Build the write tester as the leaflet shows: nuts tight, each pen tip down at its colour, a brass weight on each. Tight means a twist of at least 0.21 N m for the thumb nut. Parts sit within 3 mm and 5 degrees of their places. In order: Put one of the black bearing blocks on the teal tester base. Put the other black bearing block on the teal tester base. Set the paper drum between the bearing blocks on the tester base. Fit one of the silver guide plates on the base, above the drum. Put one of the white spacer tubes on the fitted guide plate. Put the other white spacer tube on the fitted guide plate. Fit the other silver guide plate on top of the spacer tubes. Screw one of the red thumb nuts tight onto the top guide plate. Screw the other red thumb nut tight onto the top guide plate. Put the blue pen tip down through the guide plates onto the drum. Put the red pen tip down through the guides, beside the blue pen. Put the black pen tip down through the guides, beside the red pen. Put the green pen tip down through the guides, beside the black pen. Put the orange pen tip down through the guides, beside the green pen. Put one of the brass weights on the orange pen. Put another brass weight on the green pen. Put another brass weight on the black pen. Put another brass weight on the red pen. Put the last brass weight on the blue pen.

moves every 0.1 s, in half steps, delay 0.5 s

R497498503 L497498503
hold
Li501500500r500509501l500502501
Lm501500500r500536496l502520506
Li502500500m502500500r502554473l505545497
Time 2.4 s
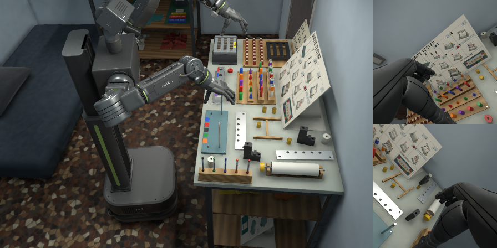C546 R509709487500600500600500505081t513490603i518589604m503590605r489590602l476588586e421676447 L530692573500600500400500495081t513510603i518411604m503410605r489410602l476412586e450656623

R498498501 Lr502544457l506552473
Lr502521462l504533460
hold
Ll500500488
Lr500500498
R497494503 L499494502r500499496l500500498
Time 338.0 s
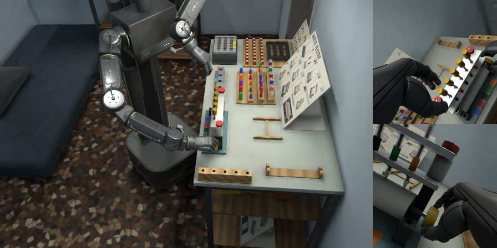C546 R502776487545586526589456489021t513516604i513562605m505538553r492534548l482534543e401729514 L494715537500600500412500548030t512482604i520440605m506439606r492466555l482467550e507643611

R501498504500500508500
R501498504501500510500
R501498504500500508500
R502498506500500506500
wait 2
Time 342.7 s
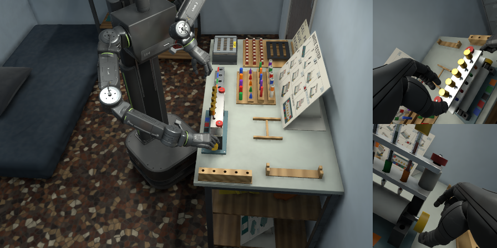C546 R500770485538588527592463489035t512507605i512572606m505536562r492533555l482533550e400723511 L494715537500600500412500548030t512482604i520440605m506439606r492466555l482467550e507643611

R502504506501500502500
Rt500503500i500498500
Rt500508500i500492500
Rt500512500i500489500
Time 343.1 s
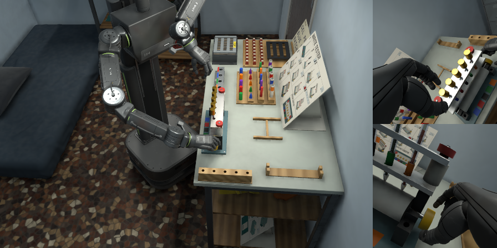C546 R502774487536589527593466489031t513509605i513570606m505536563r492534555l482533550e403724512 L494715537500600500412500548030t512482604i520440605m506439606r492466555l482467550e507643611

Rt500507500i500492500
Rt500505499i500495499m500500499r500500499l500500499
Rt501509498i501491498m500500497r500500498l500500498
Rt501513497i502487497r500500497l501500498
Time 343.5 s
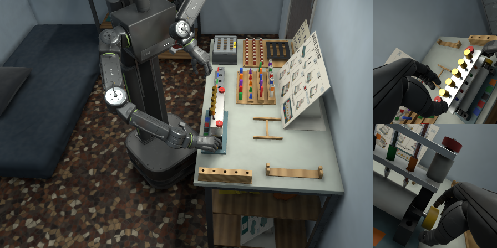C546 R503776487535590527594467489033t513508605i512571606m505536563r492534556l482533550e404725513 L494715537500600500412500548030t512482604i520440605m506439606r492466555l482467550e507643611

Rm500500497l501500498
Rt501514497i502486497m500500497r500500498l501501498
R499498502498500494500r500500498l501500498
R499498502498500486500m500500497r500500498l500500498
R497498503497500480500
R497498503498500480500m500500497r500500498l500500498
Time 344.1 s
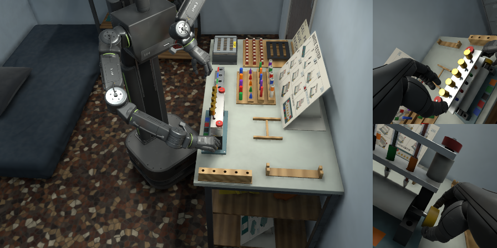C546 R503776487534590527594468489020t513516604i513562605m505536560r492534554l482533549e405725513 L494715537500600500412500548030t512482604i520440605m506439606r492466555l482467550e507643611

R497498503497500482500
R497498503498500486500
R497498503497500490500i501487497m500501498r500501498l500501499
hold
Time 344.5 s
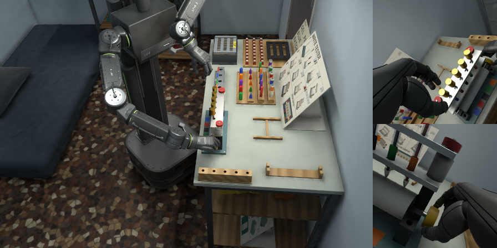C546 R503776487538589527592464489020t513517604i513562605m505537557r492534551l482533546e404726513 L494715537500600500412500548030t512482604i520440605m506439606r492466555l482467550e507643611

R499498502500500500500
R501496502501500504500
R501496502502500506500r500501499l500501499
R501496502500500508500
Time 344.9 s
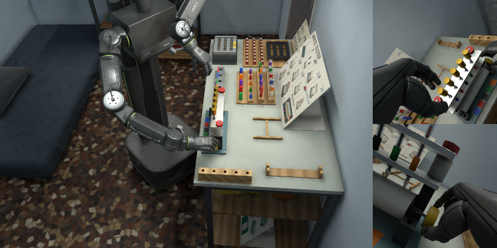C546 R503776487546585526589455489020t513517604i513562605m505537554r492533550l482533545e401731514 L494715537500600500412500548030t512482604i520440605m506439606r492466555l482467550e507643611

hold
hold
R501496502501500502500r499501499
hold
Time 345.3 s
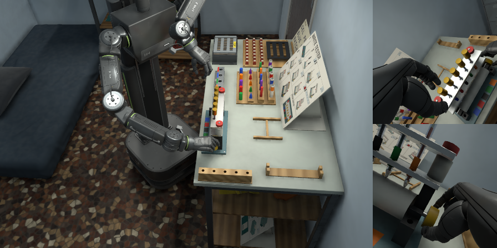C546 R503776487547585526588455489020t513517604i513562605m505538553r492534548l482534544e401731515 L494715537500600500412500548030t512482604i520440605m506439606r492466555l482467550e507643611

hold
hold
hold
hold
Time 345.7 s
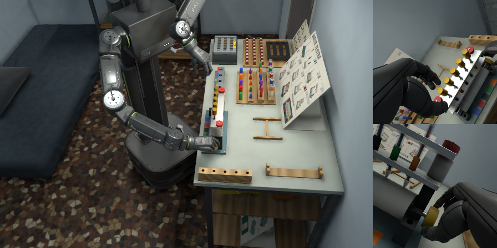C546 R503776487544586526590457489020t513517604i513562605m505538553r492535547l482535543e402730514 L494715537500600500412500548030t512482604i520440605m506439606r492466555l482467550e507643611

R499496504
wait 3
R499496502501500502500
hold
R501496502499500504500
R501496502499500504500
hold
hold
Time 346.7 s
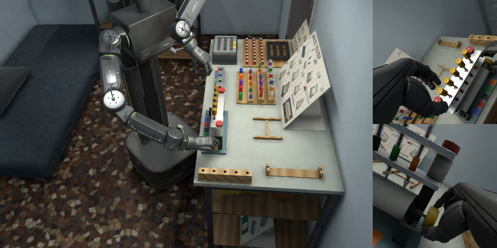C546 R503776487544586526590458489020t513516604i513562605m505538553r491536547l482535543e402730514 L494715537500600500412500548030t512482604i520440605m506439606r492466555l482467550e507643611

R501496502501500502500
hold
hold
R499496504
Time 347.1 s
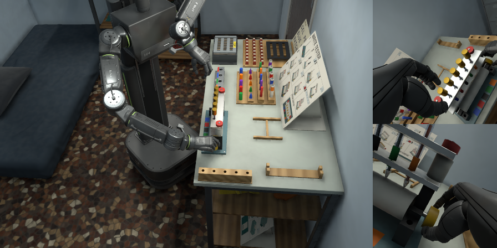C546 R503776487542587526591460489020t513516604i513562605m505538553r491536547l482535543e402729514 L494715537500600500412500548030t512482604i520440605m506439606r492466555l482467550e507643611

hold
hold
hold
hold
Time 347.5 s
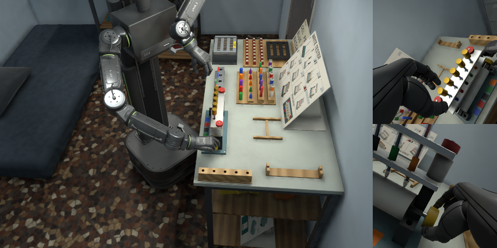C546 R503776487541587527591461489021t513516604i513561605m505538553r491536547l482535543e403729514 L494715537500600500412500548030t512482604i520440605m506439606r492466555l482467550e507643611

hold
hold
hold
hold
R499496502499500502500
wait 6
R501496502501500502500
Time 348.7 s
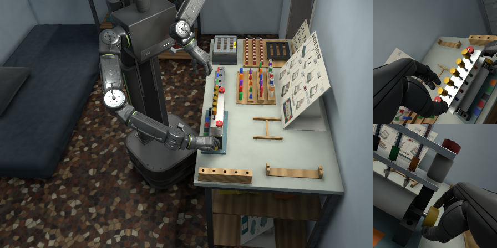C546 R503776487540588526592461489020t513516604i513561605m505538553r491536547l482535543e403728513 L494715537500600500412500548030t512482604i520440605m506439606r492466555l482467550e507643611

hold
hold
hold
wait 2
R499496504499500498500
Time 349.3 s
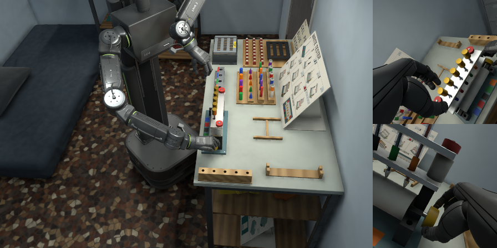C546 R503776487540588527592462489020t513516604i513561605m505538553r491536547l482535543e403728513 L494715537500600500412500548030t512482604i520440605m506439606r492466555l482467550e507643611

hold
hold
hold
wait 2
Rt500511498i501490498
